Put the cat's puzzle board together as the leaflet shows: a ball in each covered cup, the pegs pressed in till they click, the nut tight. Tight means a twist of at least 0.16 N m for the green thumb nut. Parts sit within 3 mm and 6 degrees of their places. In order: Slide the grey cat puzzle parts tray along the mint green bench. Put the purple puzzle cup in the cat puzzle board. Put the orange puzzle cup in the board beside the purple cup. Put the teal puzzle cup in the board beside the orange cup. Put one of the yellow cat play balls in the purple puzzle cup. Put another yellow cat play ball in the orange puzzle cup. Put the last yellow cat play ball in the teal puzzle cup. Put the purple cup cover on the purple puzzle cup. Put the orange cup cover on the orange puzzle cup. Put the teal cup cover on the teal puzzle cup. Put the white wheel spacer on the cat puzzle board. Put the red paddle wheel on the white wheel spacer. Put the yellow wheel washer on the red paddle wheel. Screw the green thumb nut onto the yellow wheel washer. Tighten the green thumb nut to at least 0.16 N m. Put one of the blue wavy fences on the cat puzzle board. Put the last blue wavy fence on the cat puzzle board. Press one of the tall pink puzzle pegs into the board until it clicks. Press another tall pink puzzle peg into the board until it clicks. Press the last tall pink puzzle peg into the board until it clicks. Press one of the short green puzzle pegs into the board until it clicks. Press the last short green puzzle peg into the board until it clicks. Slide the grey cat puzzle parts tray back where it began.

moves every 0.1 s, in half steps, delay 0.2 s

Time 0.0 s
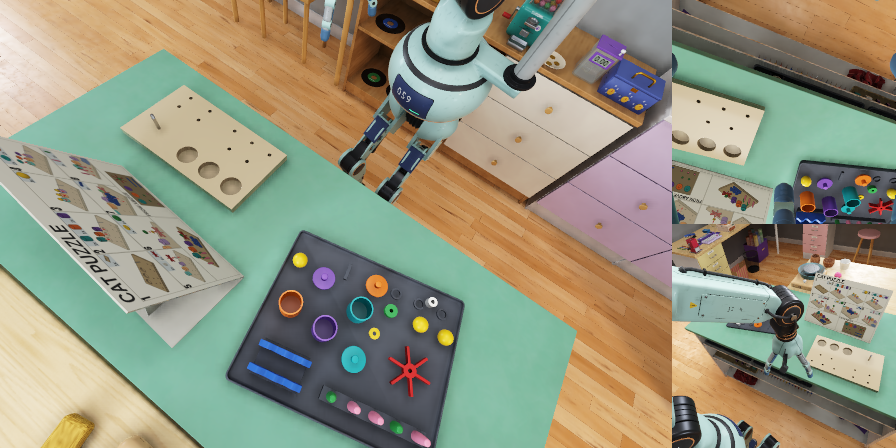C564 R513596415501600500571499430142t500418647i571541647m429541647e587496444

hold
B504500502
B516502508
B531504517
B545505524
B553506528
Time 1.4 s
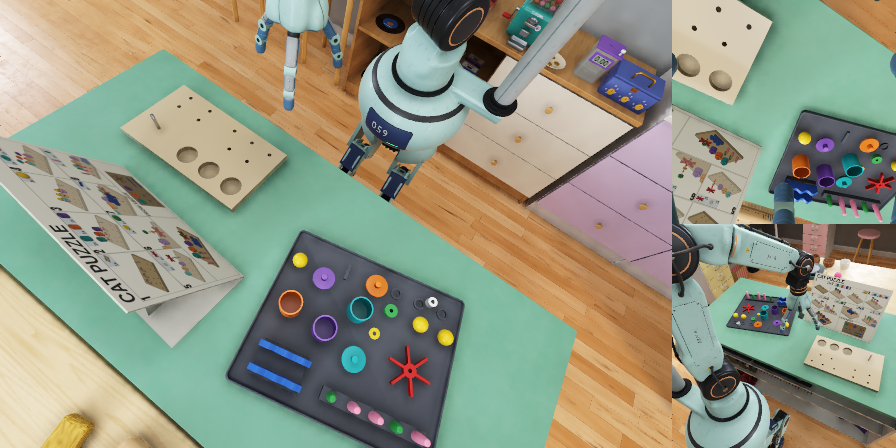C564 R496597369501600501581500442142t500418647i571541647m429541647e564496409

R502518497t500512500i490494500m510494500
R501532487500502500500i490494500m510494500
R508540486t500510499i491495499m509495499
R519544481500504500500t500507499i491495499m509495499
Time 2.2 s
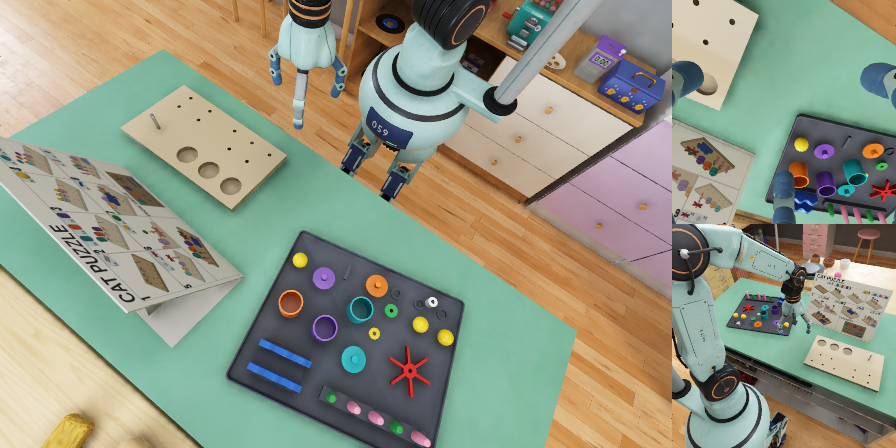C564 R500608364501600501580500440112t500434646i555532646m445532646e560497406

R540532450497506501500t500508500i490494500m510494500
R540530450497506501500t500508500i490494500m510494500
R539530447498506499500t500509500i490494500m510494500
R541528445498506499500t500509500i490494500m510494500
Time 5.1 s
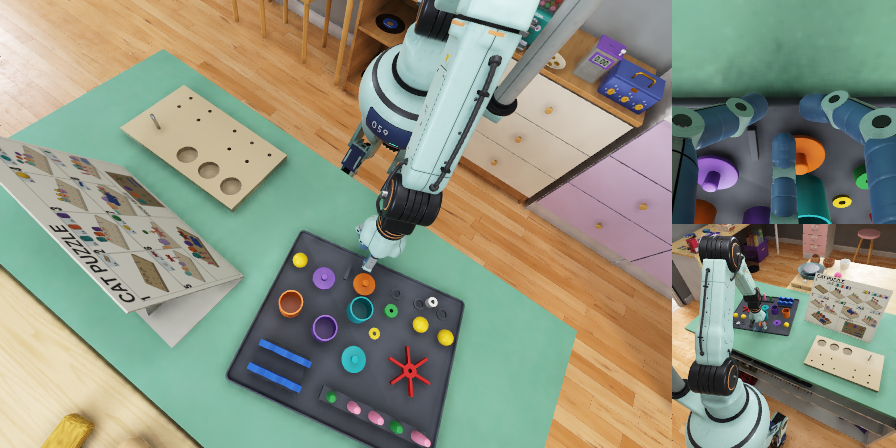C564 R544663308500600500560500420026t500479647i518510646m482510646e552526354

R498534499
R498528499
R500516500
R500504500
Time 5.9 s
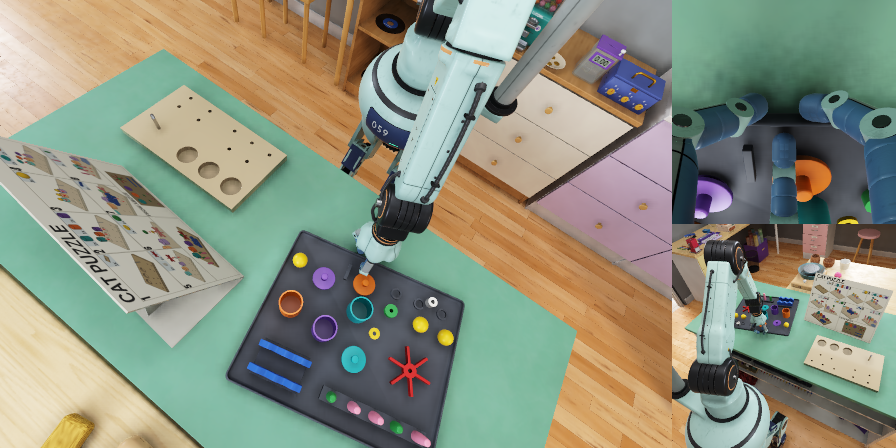C564 R544669308500600500561500421026t500479647i518510646m482510646e551530350

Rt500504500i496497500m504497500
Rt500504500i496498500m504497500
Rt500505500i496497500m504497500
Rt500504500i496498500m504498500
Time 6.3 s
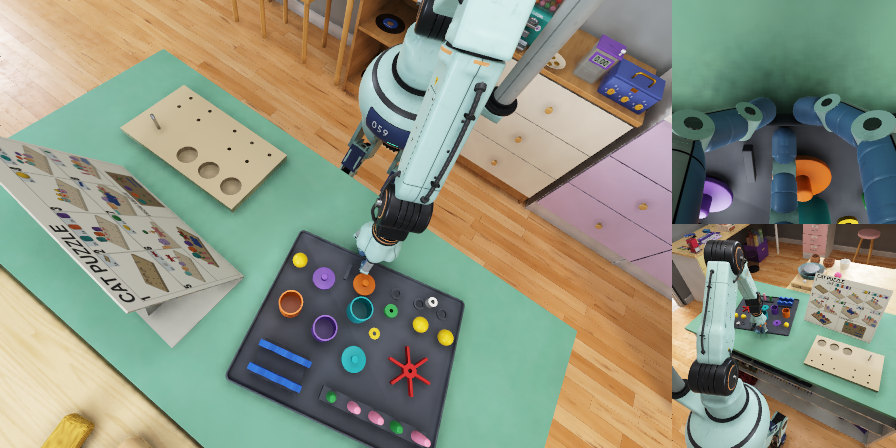C564 R544669308500600500561500421014t500486646i513508647m487508647e551530350

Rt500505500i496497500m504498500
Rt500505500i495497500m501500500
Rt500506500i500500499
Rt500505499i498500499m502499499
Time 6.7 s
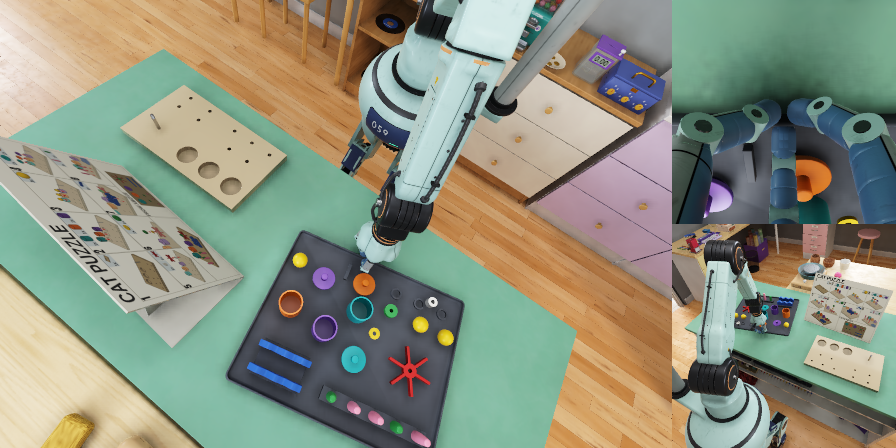C564 R544669308500600500561500421007t500489647i510505647m490506647e551530350

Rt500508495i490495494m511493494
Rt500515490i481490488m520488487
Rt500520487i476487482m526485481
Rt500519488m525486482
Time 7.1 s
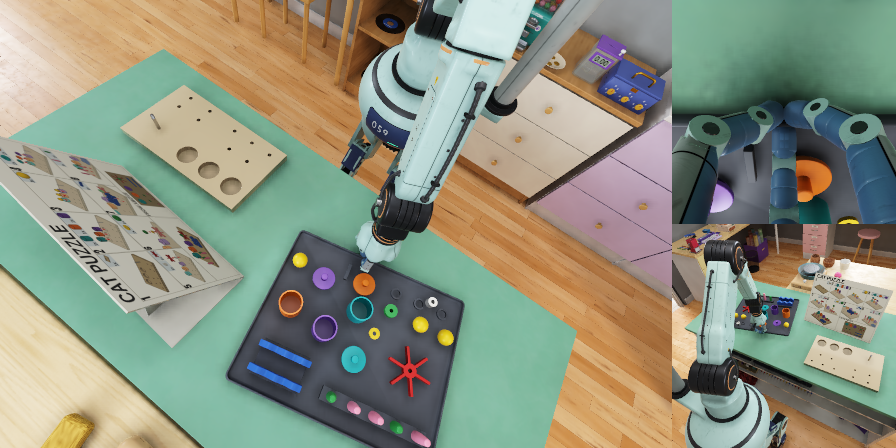C564 R544669308500600500561500421002t500492647i507503646m490506647e551530350

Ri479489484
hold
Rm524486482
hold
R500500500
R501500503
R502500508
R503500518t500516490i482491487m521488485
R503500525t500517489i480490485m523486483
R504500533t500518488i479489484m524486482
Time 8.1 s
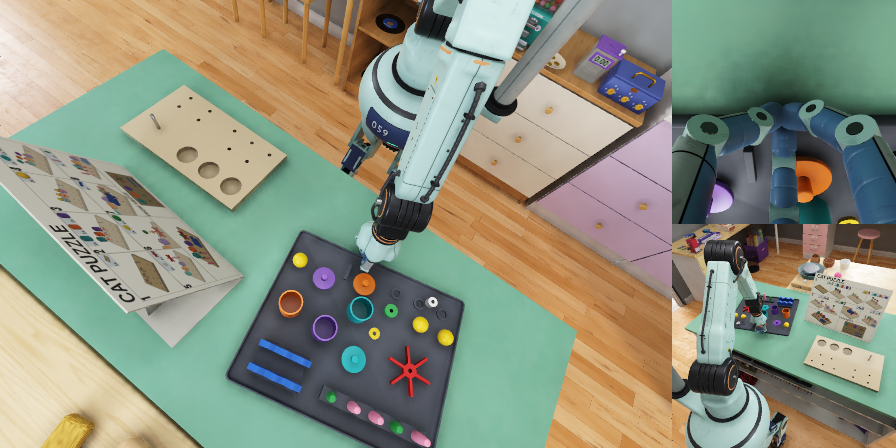C564 R544670308500600500561500421000t500492646i506502645m491505647e551530350

R503500537t500516490i482491487m521487485
R505500543t500517489i480490485m523486483
R507500546501498498500t500515491i482491487m521487485
R508500549t500517489i480490485m523486483
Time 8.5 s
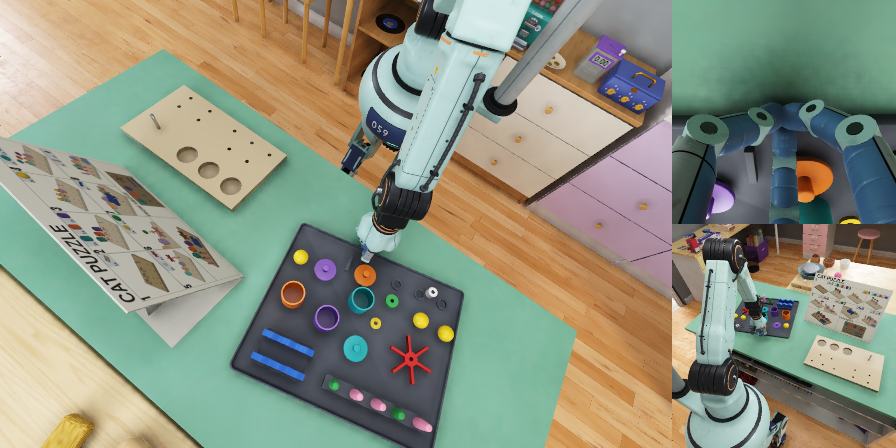C564 R544670314500600500561500421000t500493646i506502645m491506647e551528352

R507500551t500515491i482491487m521487485
R505500550t500513492i484492489m519489487
R504502547t500515491i482491488m521487486
R505502543502498501500t500514492i484492489m519489487
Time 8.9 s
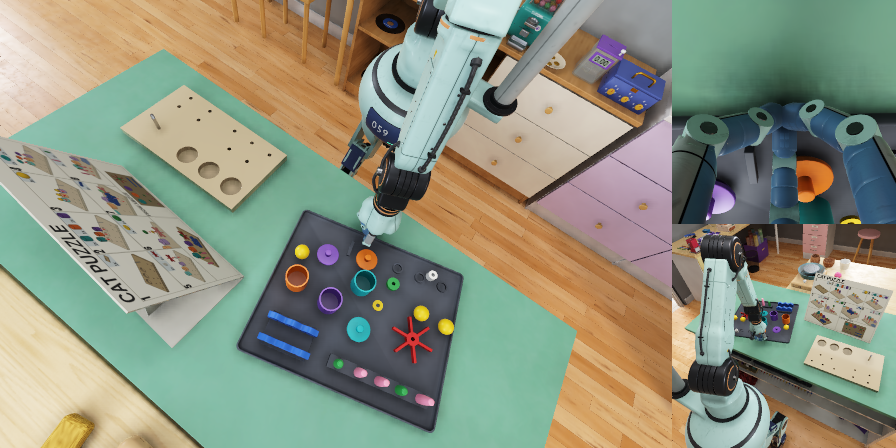C564 R546669325501600500562499421000t500493646i506502645m491506647e550525356

R505502538
R505502531t500515490i482491487m521487485
R504502524t500517489i480490485m523486483
R501502517t500518489i479489484m524485482
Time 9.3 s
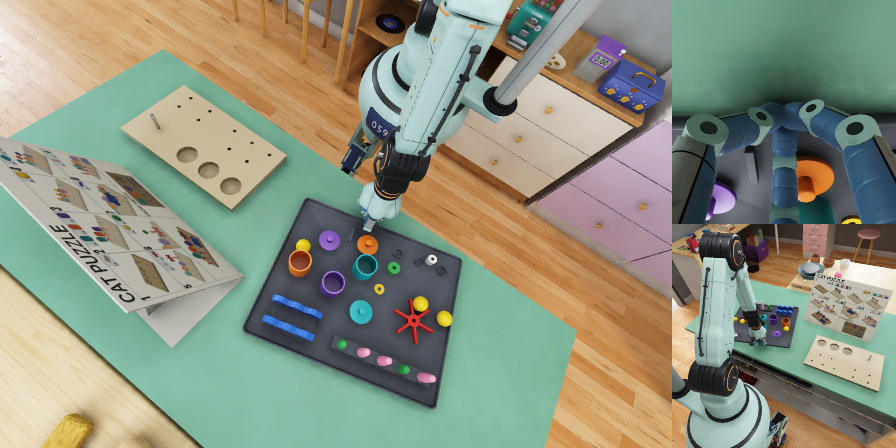C564 R546669333500600500562500422000t500492646i506502645m491506647e550522358

R502502513
hold
hold
hold
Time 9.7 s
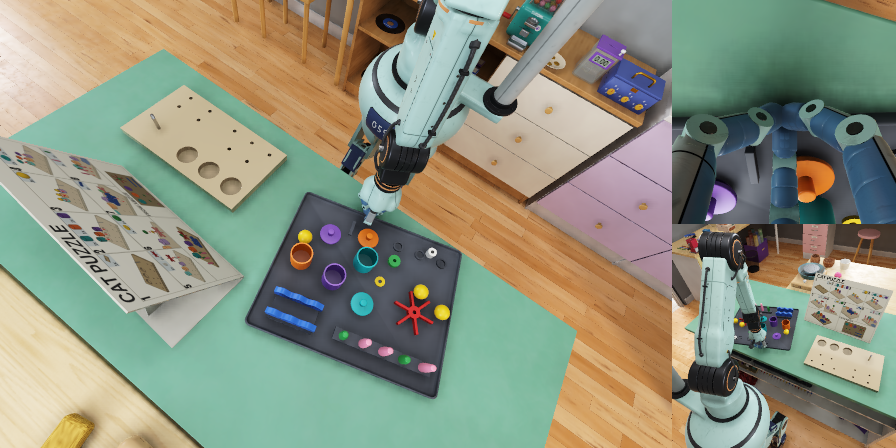C564 R547669337500600500562500422000t500493646i506502645m491506646e550522359

R500500500500500500500
hold
hold
hold
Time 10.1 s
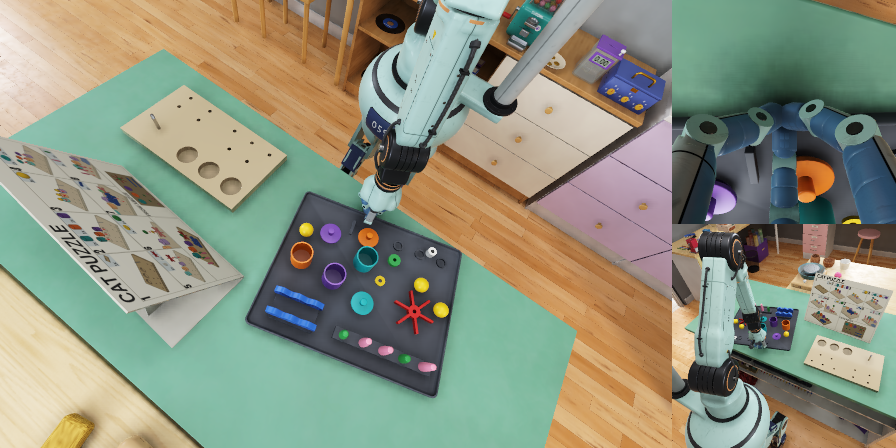C564 R547669337500600500562500422000t500493646i506502645m491505646e550522359

Rt500511494i487493492m515491491
Rt500502499i498499499m503498499
Rt500498500i501501500m499501500
Rt500496500i503503500m497502500
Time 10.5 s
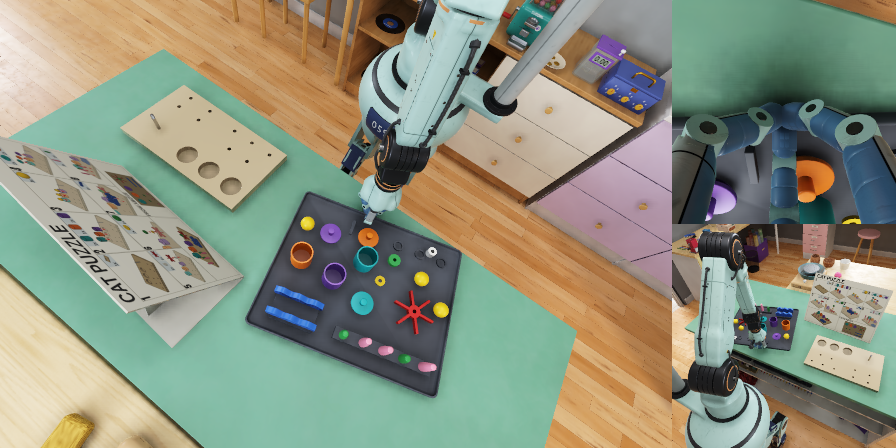C564 R547669337500600500562500422000t500492646i506502645m491505646e550522359

Rt500492499i507505500m494504499
Rt500488500i510507501m490505500
Rt500491500i509507501m490505500
Rt500496500i506504501m496502500
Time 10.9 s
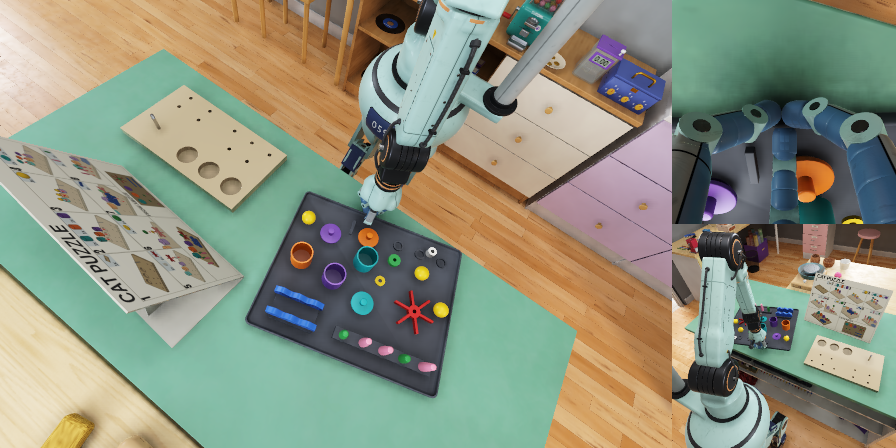C564 R547669337500600500562500422008t500488646i509504645m488507646e550522359

hold
Rm502499500
hold
hold
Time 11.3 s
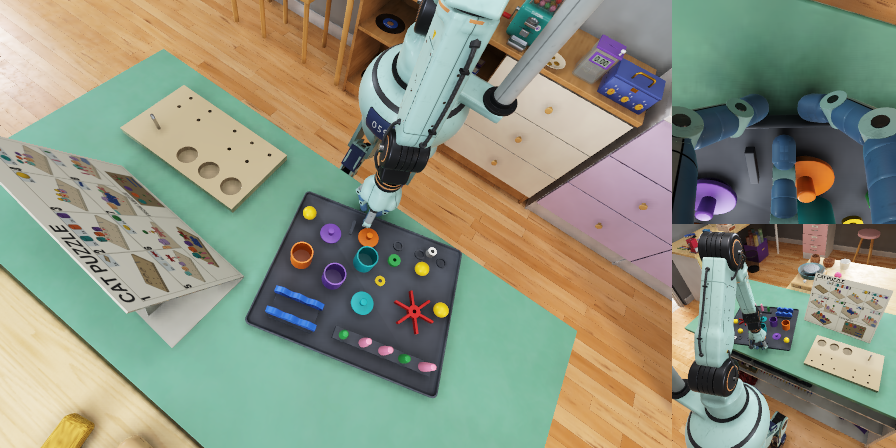C564 R547669337500600500562500422026t500479646i518510646m481511646e550522359

hold
hold
hold
R499490502
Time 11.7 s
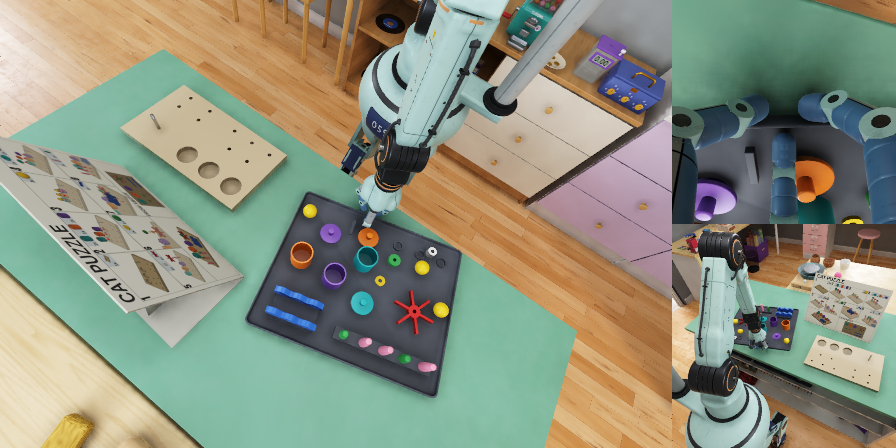C564 R547669337500600500562500422025t500479646i518510646m482510646e550522359

R499478502
R498462499500502500500
R495452490t500493500i506504500m494503500
R484450469501506498500t500483500i515509500m485509500
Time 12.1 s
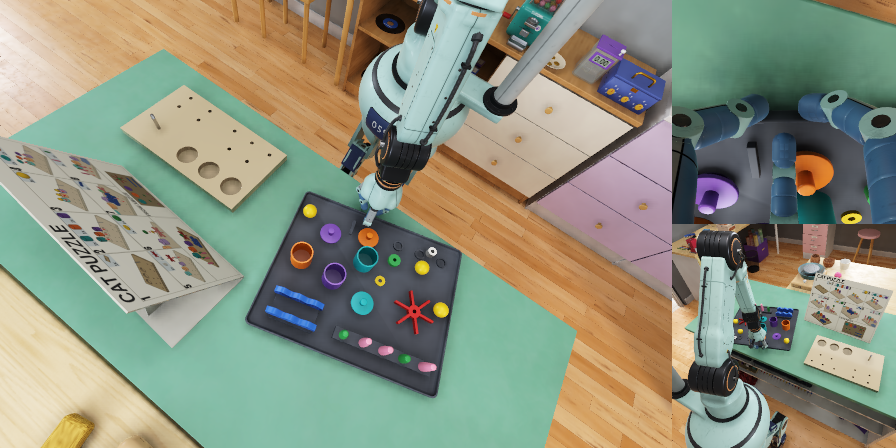C564 R546667337500600500562500422025t500479646i518510646m482510646e550520361

R472454450501510498500
R460462431500512500500
R454472423502514501500t500496500
R452482417502516501500
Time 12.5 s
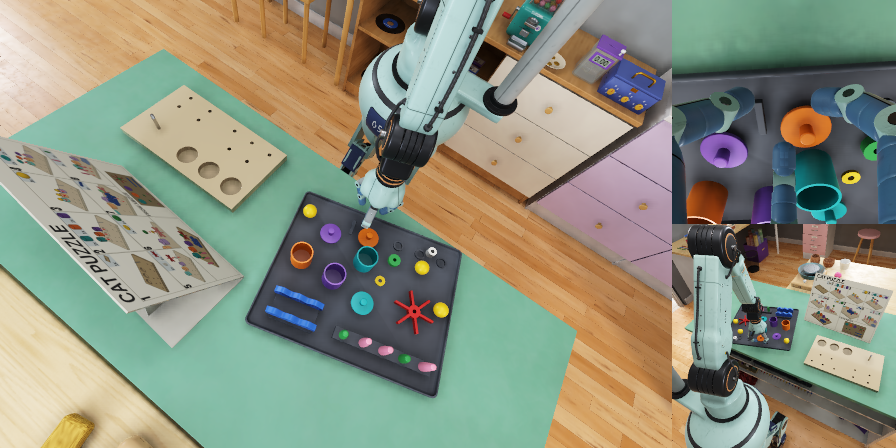C564 R543657331501600500558499419050t500466646i528516646m472517646e551514367

R452488414500518500500
R452494417500516500500
R451498419499514502500
R458502427499512502500
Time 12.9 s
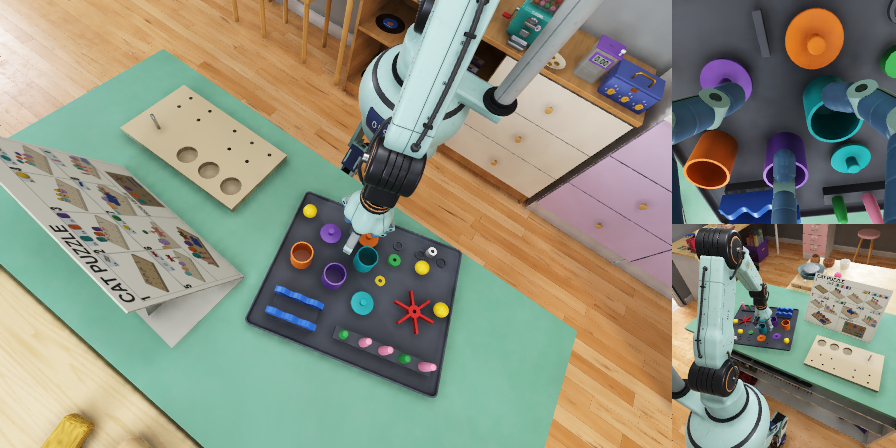C564 R535652316501600501550501413059t500462646i533518646m468519646e548519363

R466506440499508502500
R479512461497504501500
R488516481498502499500
R495510492
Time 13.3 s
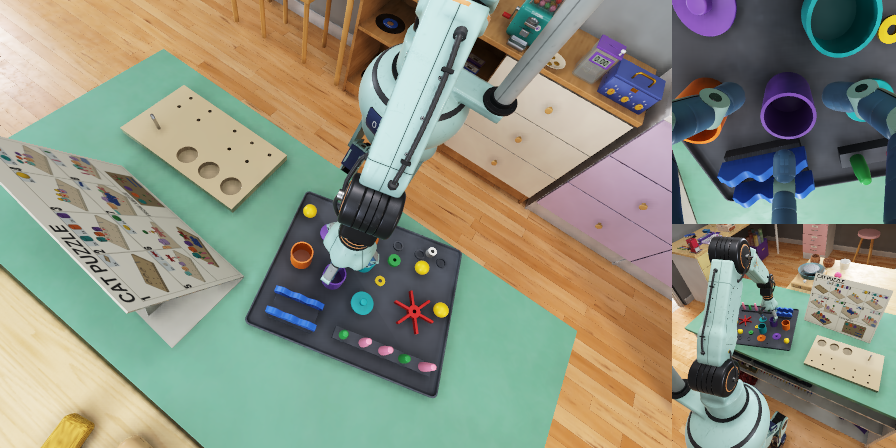C564 R524652297501600501541501409060t500462646i533519646m467519646e545527355

hold
R500500500499500502500
hold
hold
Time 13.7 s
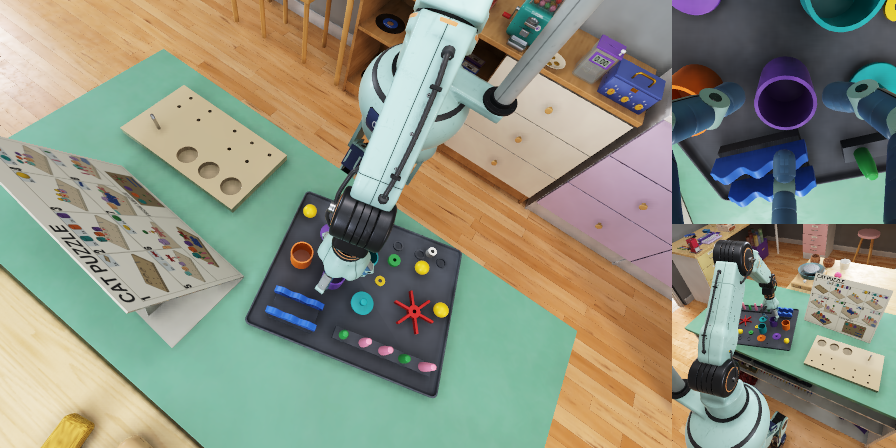C564 R523655295501600501540500408060t500462646i533519646m467519646e543530353

R500508500
R501520498
R501530498
R503534499
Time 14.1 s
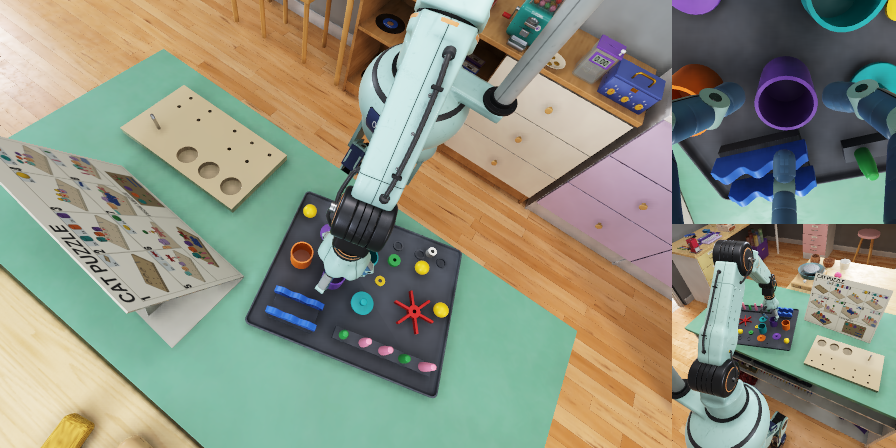C564 R523655295501600501540500408060t500462646i533519646m467519646e544531353

R500530500t500504499i495497499m505497499
R500520500t500503500i498499500m502498500
R500510500t500504499i494497499m506496499
Rt500500501i500500501m500500501
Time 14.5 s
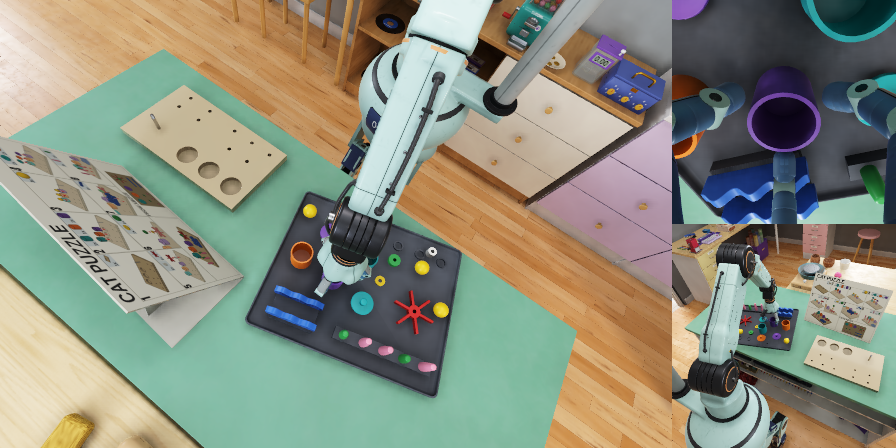C564 R523662295501600501540501408058t500463646i532518646m468519646e543534350

Rt500503500i495497499m505497499
Rt500503501i497499501m503498501
Rt500504500i496498500
Rt500504501i501501501m499501501
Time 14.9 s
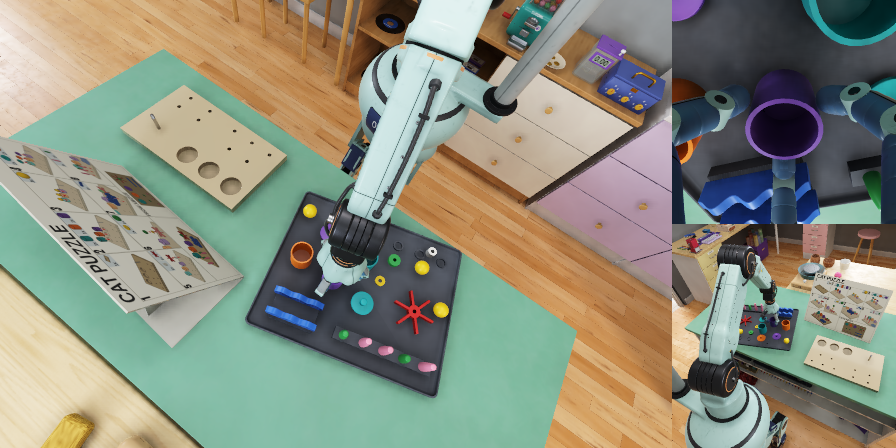C564 R523663295500600501540500408049t500466646i528516646m472516646e542535350

Rt500502499i496498499m504498499
Rt500507497i490494496m511494495
Rt500511496i483490493m518490493
Rt500512496i483491493m517491493
hold
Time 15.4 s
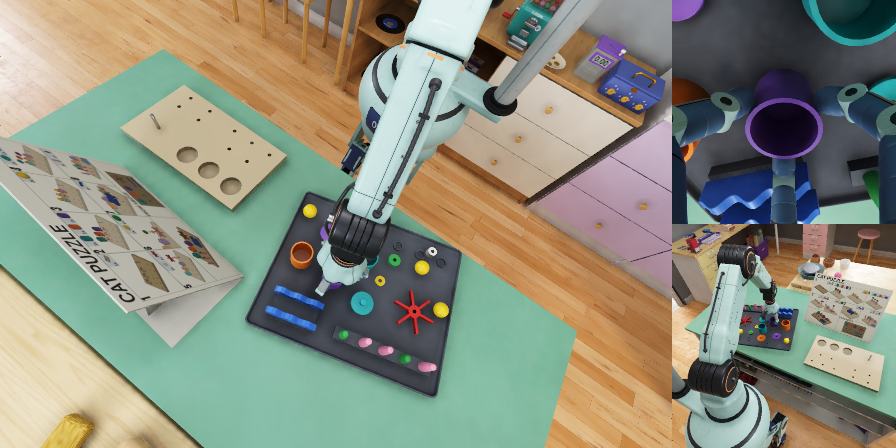C564 R523663295501600501540500408046t500469646i527515646m473515646e542535350

hold
R500484500
R499468502
R490450508
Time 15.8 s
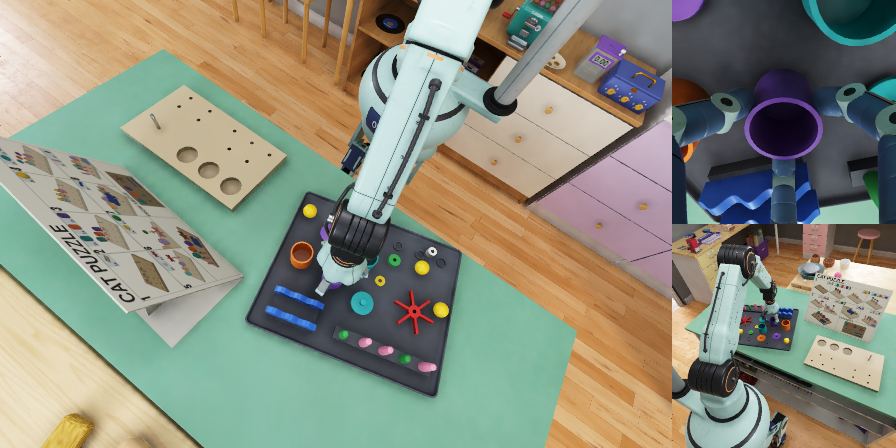C564 R523663295501600501540501408044t500470646i526514646m474515646e542535350

R478442521
R457442537500502500500
R439450550
R430460558
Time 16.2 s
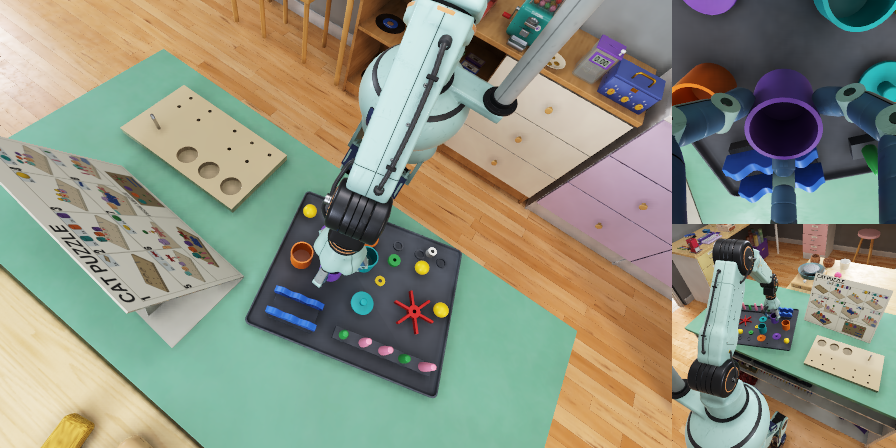C564 R521653297500600500540500408044t500470646i526514646m474515646e543529355

R425468562
R424476564
R423482565502502501500
R420484566
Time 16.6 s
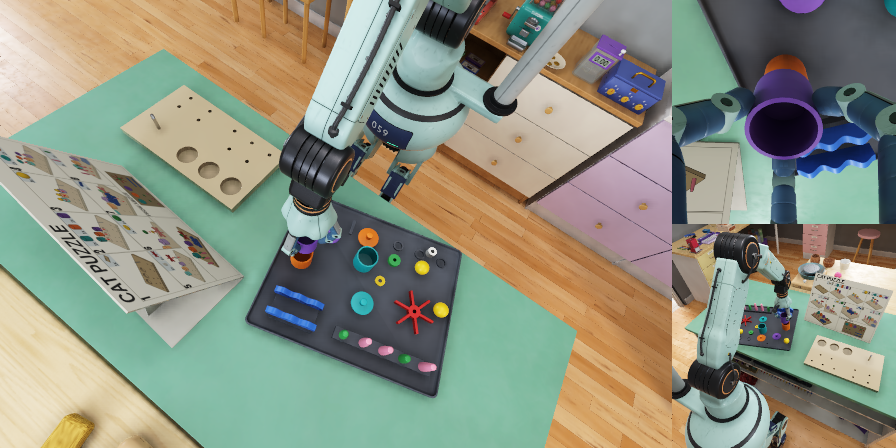C564 R506644308501600500539500408044t500470646i526514646m474515646e538522364

R421488564
R421492564
R421494564
R420498566502502501500
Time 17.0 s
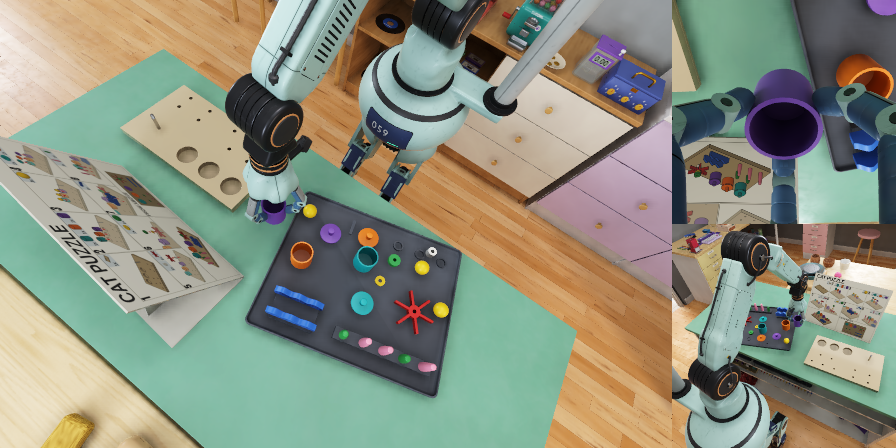C564 R486640324501600500538500408044t500470646i526514646m474515646e532520372

R420500566i483493493
R421502564
R421504564
R421508564502502501500
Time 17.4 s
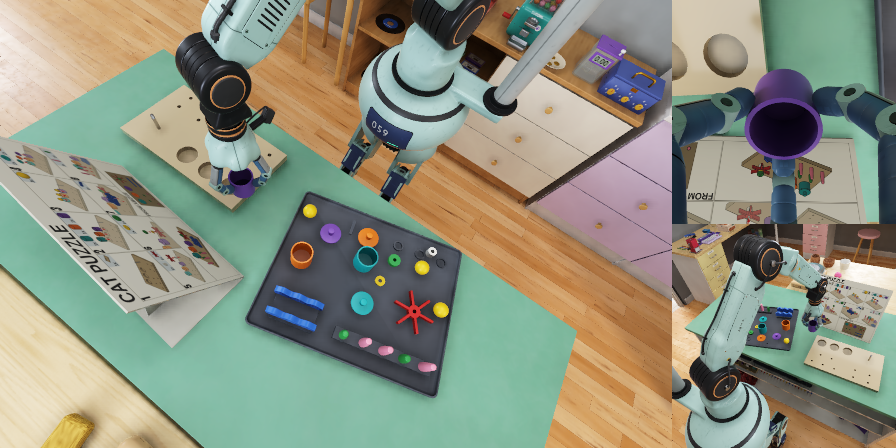C564 R468640338501600500538500407044t500470646i526515646m474515646e524521378

R421510564
R423514565
R421518564
R422524563501502503500
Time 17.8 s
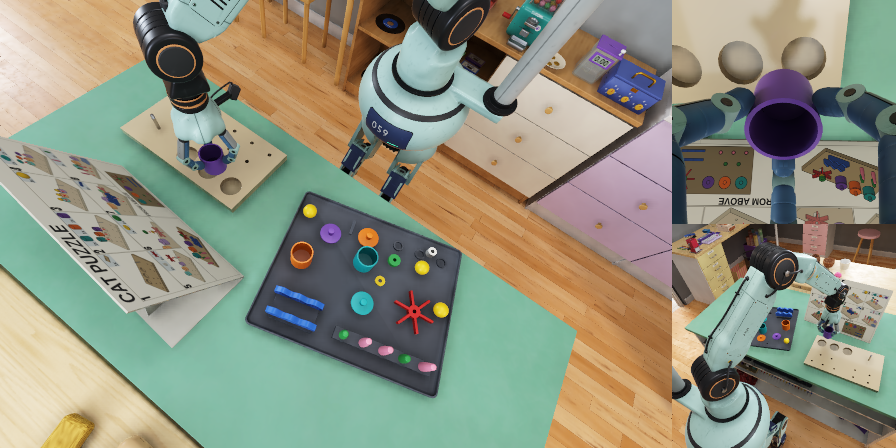C564 R451642352501600501537500407044t500470646i526515646m474514646e514526383

R426532560
R438542551
R453548539
R473542521
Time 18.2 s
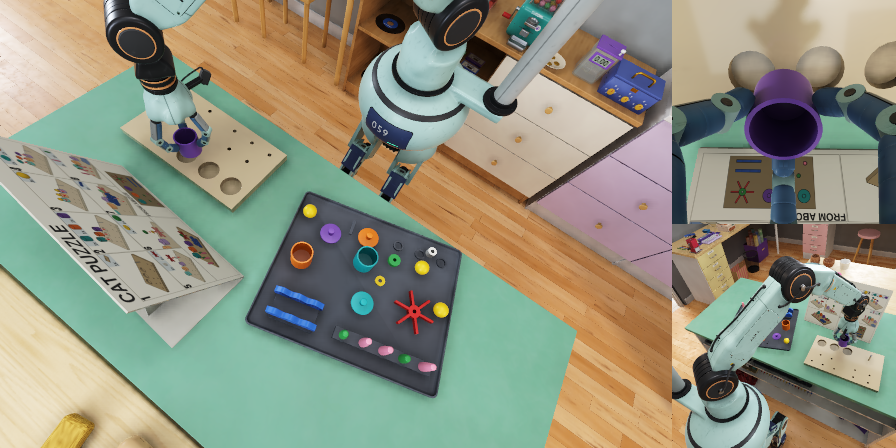C564 R436647364501600501536500407044t500470646i526515646m474514646e504534388

R489532507
R497518501
hold
R502500501
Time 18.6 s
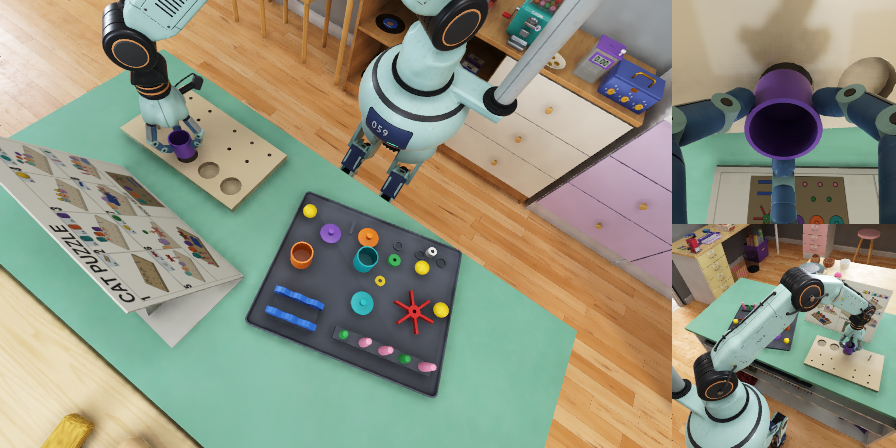C564 R429656370501600501536500407044t500470646i526515646m474514646e497542390

hold
R500500500
R501504498501500498500
R501508498
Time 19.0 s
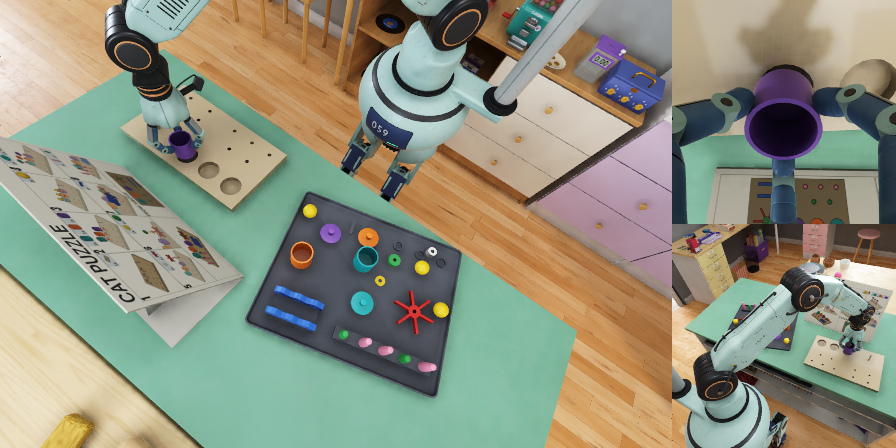C564 R429657370500600501536501407044t500470646i526515646m474514646e497542390

R501510498501500498500
R500510500
R500510500
R500508500
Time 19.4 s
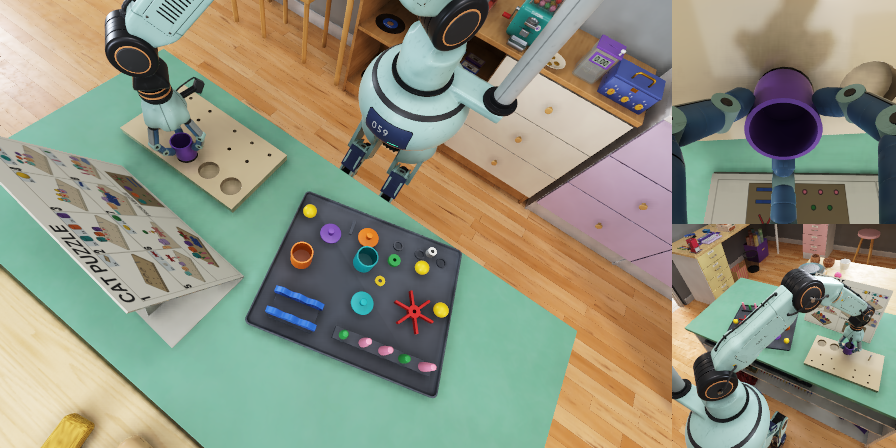C564 R430658370501600502536501407044t500470646i526515646m474514646e497544389

R500508500
R500510500i483493494m517493494
R500510500
R500510500
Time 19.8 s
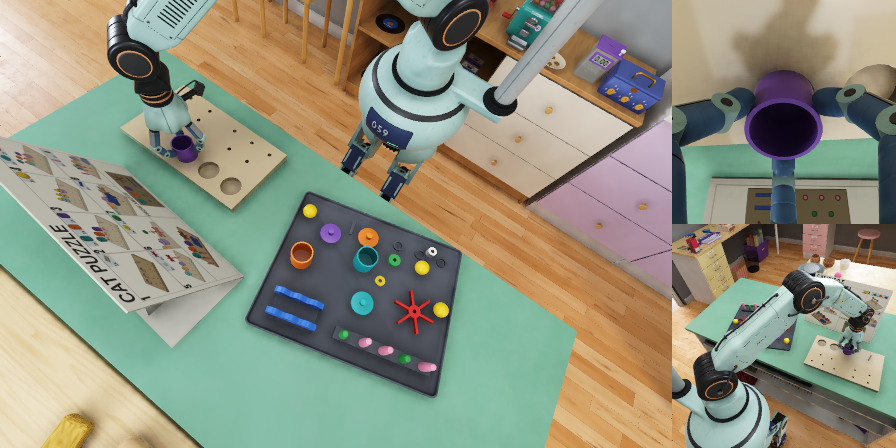C564 R430660370501600502536501407044t500470646i526515646m474514646e496545389

R500510500
R500508500
R500504500
hold
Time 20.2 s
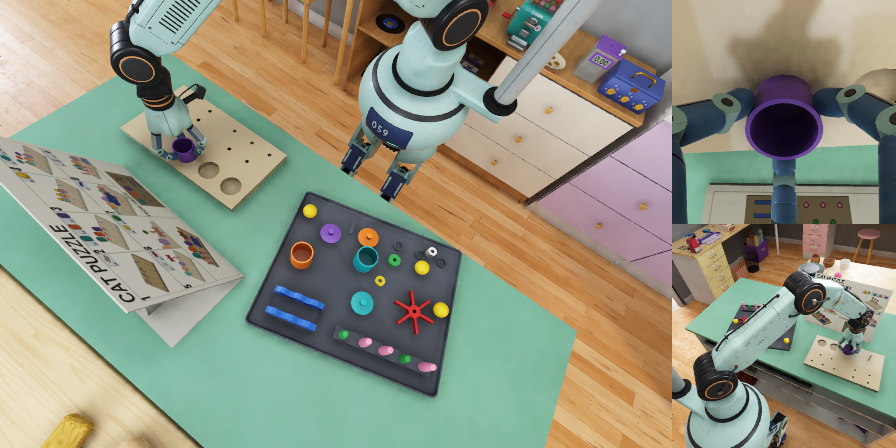C564 R430662370501600502536501407044t500470646i526515646m474515646e495546389

hold
Rt500505498i491496497m509496497
Rt500501500i499500500m501500500
Rt500498500i502501500m498501500
Rt500496500i503502500m497502500
Rt500493500i506503500m494504500
R500502500t500493500i506503500m494504500
Rt500496500i504502500m496502500
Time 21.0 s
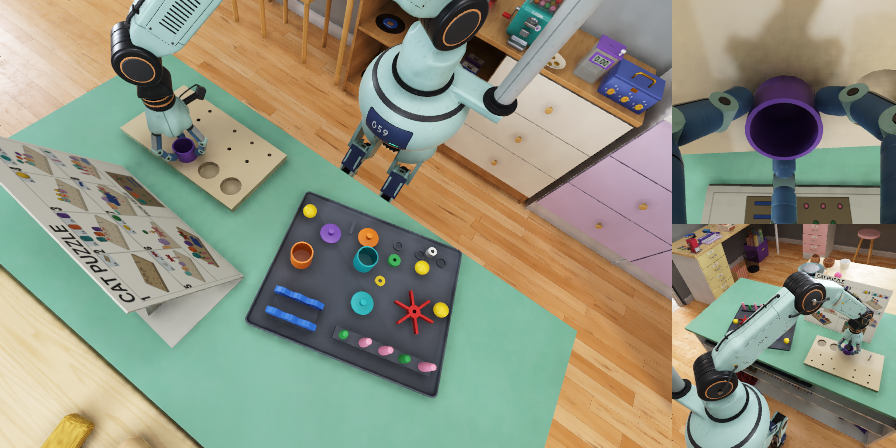C564 R430663370501600501536501407048t500468646i528516646m472516646e495547389

hold
hold
hold
R500488500
R501474498
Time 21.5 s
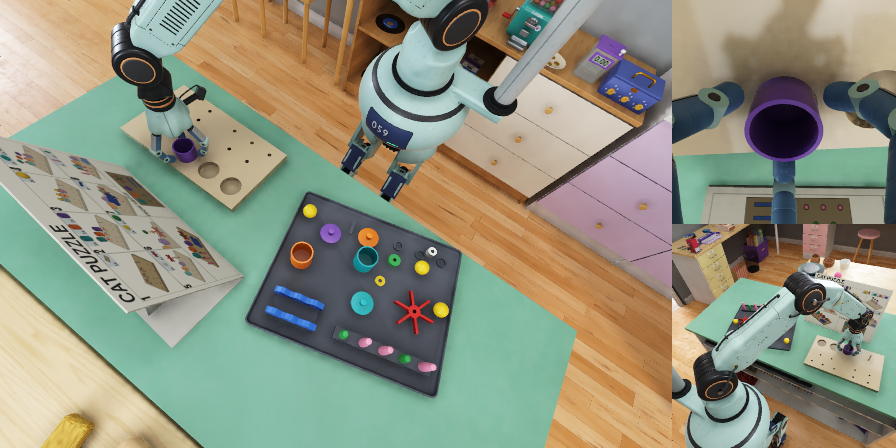C564 R430663370501600502536501407061t500461646i533519646m467519646e495547389

R505460496
R511456490
R529462475t500503499i495497499m505497499
R547474458t500499500i500500501m500500501
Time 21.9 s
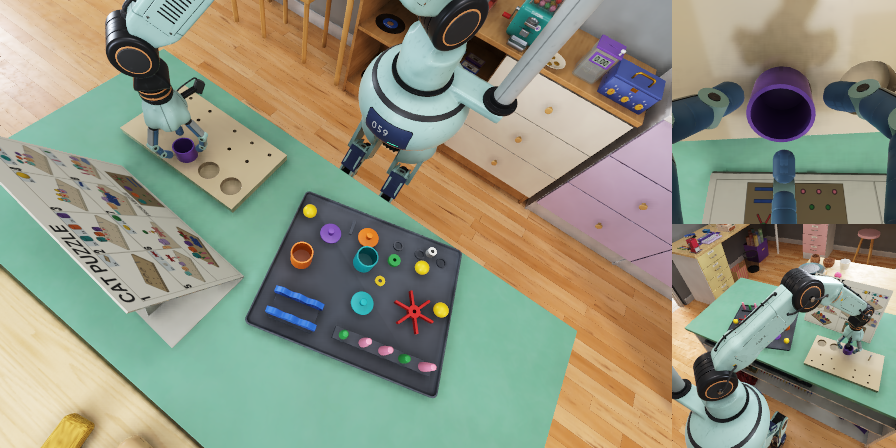C564 R430658369501600501536501407061t500461646i533519646m467519646e497543389

R563480442t500503500i495497499m505497499
R573486437498502499500t500499501i502501501m498501501
R578490433
R578492433
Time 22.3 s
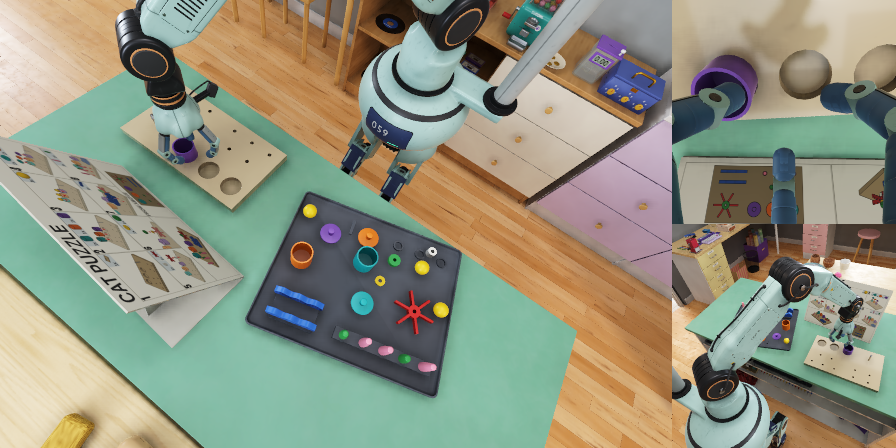C564 R442651359501600501536501407056t500463646i531517646m470518646e504536385

R577494432
R577496432
R578496433498502499500
R579498431
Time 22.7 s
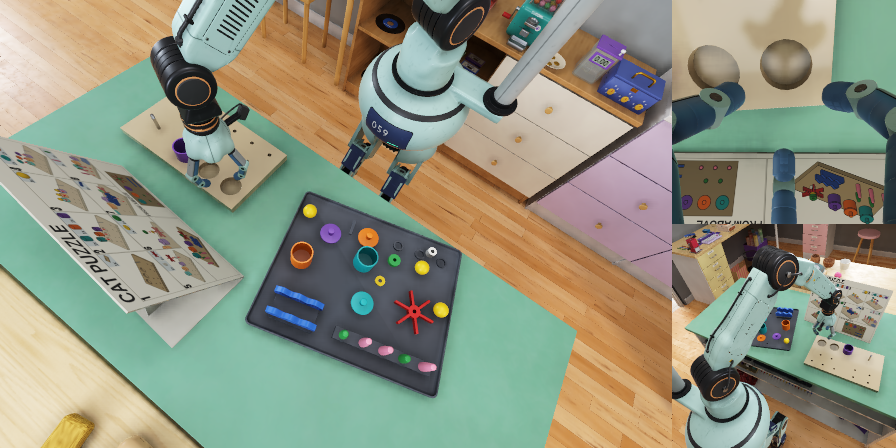C564 R459650345501600501535501406059t500462647i533519647m467519647e513529379

R577500432
R578502433
R576502434498502499500
R578502433
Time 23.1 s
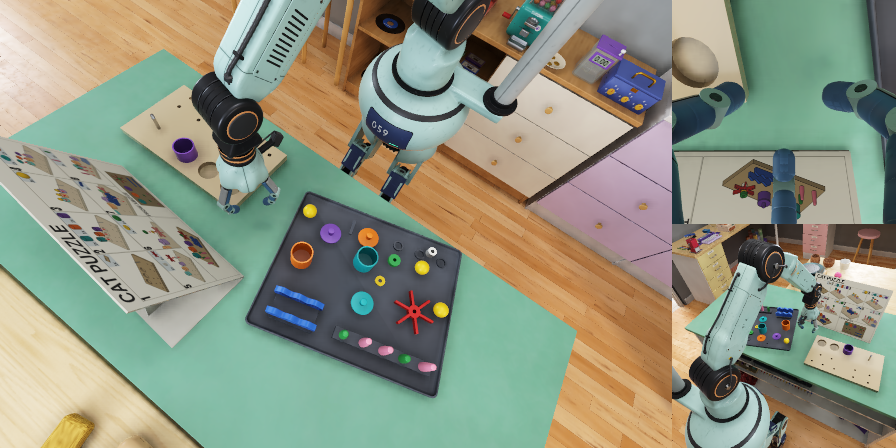C564 R476649330501600501534501406060t500462647i533519647m467519647e522526372

R579506431
R576508434
R567512440
R557514448
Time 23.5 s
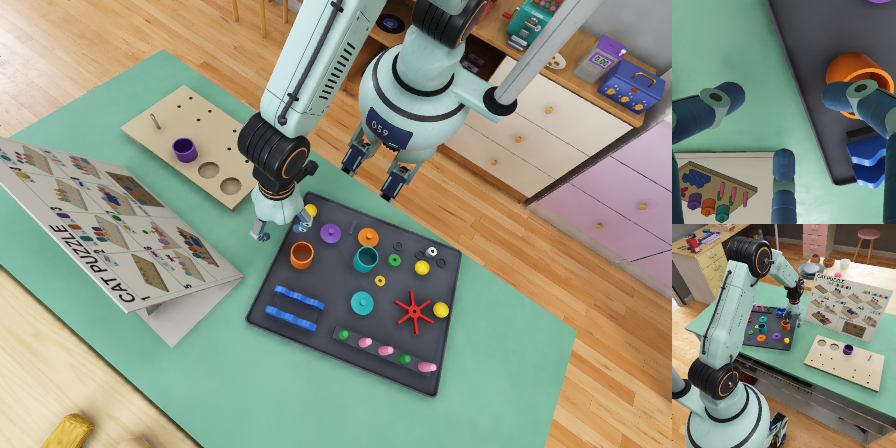C564 R491650317501600501533500406060t500462647i533519647m467519647e530526366

R539518467
R519518484498500499500
R507512493
hold
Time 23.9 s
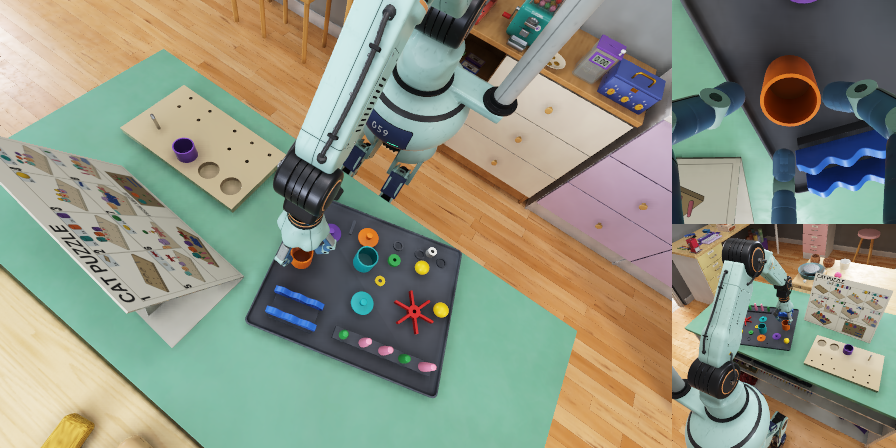C564 R504653307501600501534501406060t500462647i533519647m467519647e535528360

hold
hold
R500510500
R500520500
R500528500
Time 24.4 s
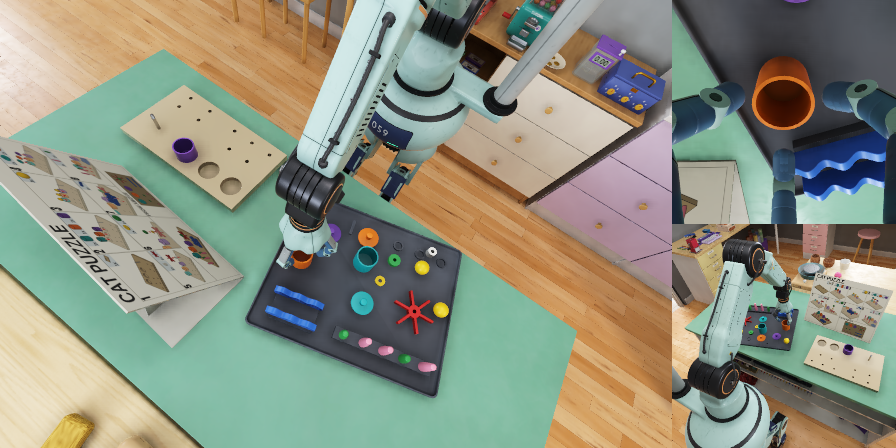C564 R505655306501600500533500406060t500462647i533519647m467519647e535529359

R498534499502500501500i499500500m501499500
R498530499t500504499i494497498m506497498
R500520500t500503500i498499500m502499500
R502510501t500505499i494496498m507496498
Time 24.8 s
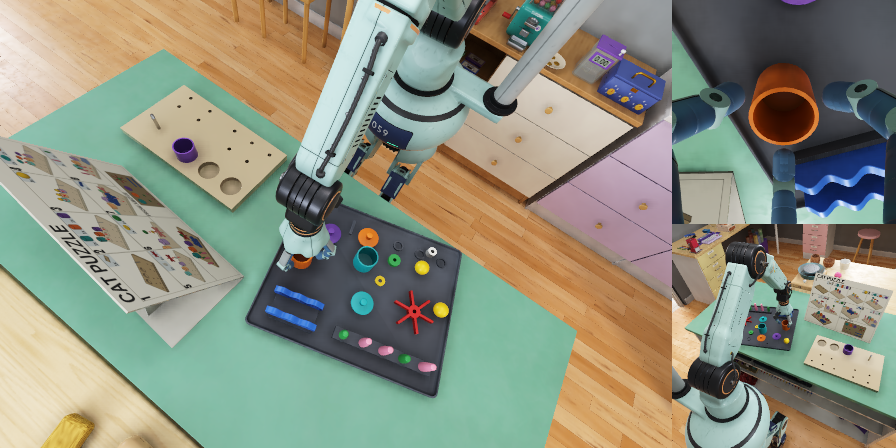C564 R505660306501600501533500406059t500462647i533519647m467519647e534533356

Rt500499500i501500500m499500500
R500500500t500500501i501501500m499501500
Rt500503501i498499501m503499501
Rm503498501
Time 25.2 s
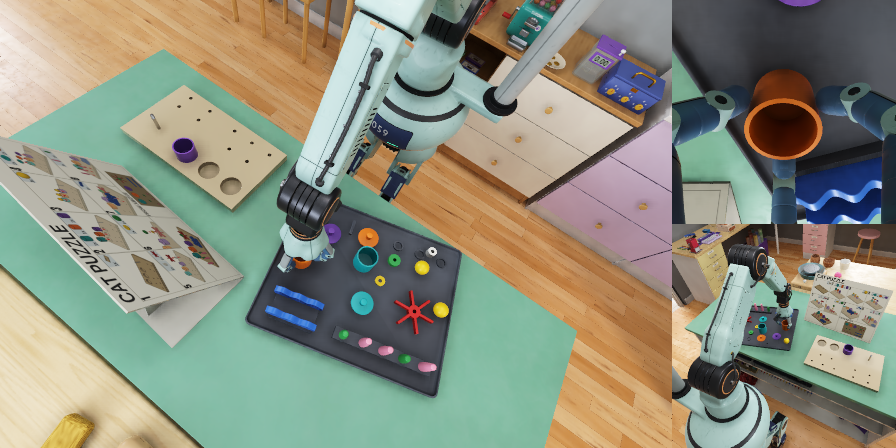C564 R505663306501600501533501406049t500466646i528516645m473516646e533534355

Rt500506500
Rt500501500i500500501m500499500
Rt500506498i494496498m507496497
Rt500510496i487492495m513492495
Rt500514495i483490493m517490493
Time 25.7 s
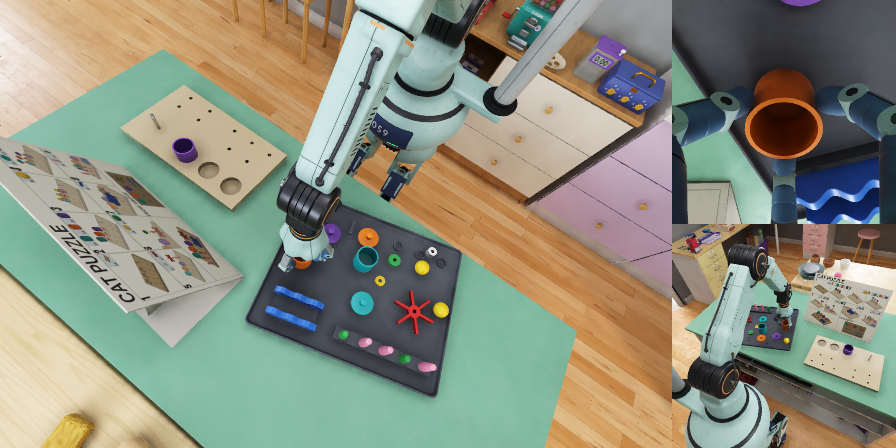C564 R505663306501600501533501406047t500468647i528516647m473516647e533534355

hold
hold
R496484502
R489468510
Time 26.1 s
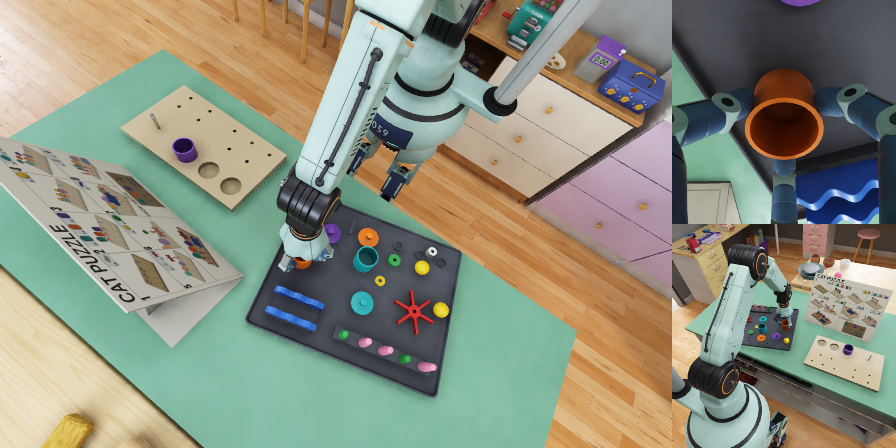C564 R505663306501600501533501406044t500470646i526515646m475515646e533534355

R471464529
R449466546500502500500
R432472562
R425478569500502500500
